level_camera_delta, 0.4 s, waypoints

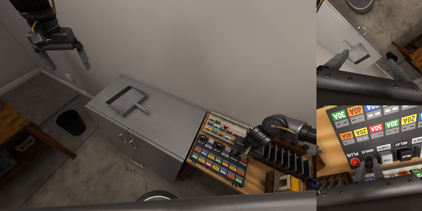R 433 747 257, 0 100 0, -86 0 50, 21. L -314 298 411, 0 100 0, -100 0 -5, 110. Base. Camera 806, 0 79 62, 100 0 0

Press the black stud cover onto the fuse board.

R500519500500500500479 L500500500 B500500500
